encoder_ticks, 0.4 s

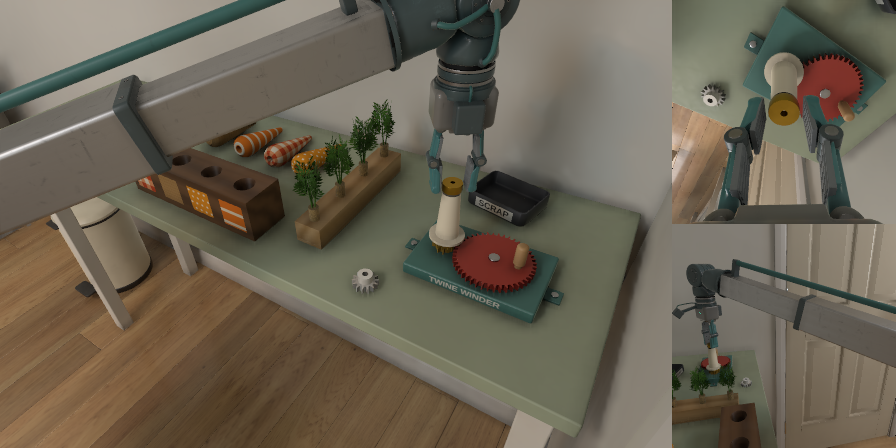R joints 43 103 235 235 0 -103 105, 710 -622 144, 0 0 -100, 52 -85 0, 34. Torso joints 479. Base. Camera 208 -781 492, 63 45 -63, 53 -84 -7
2540,3215,235,235,2047,881,3245,34,479,0,0,2048

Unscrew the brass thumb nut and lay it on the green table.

2541,3215,235,235,2047,879,3901,34,479,0,0,2048
